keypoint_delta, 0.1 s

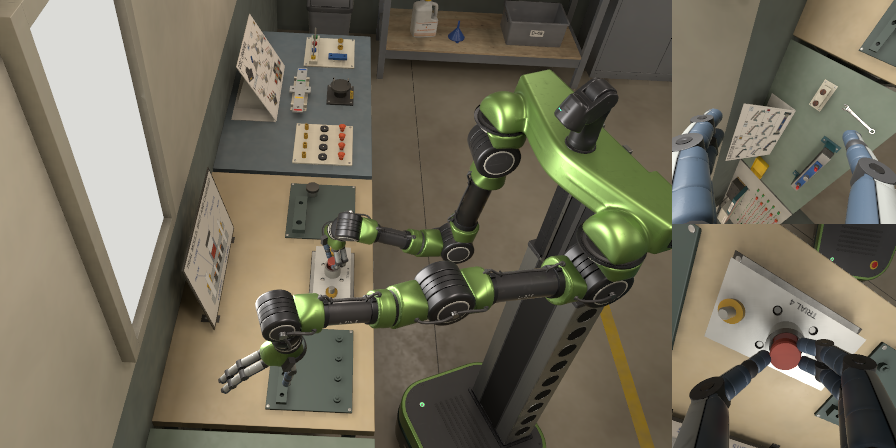R 50 1592 1326, 0 100 0, 54 0 -84, 28, tips 0 -23 145, 12 22 146, -12 22 146. L -118 1209 670, -47 87 -14, 81 49 32, 126, tips 0 75 145, 12 -74 147, -12 -74 147. Base. Camera 2561, 3 73 68, 100 -4 0

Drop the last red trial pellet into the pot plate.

R500506498508500486492500510t500508498i500494498m500494498 L500500500500500501500500501 B500500500
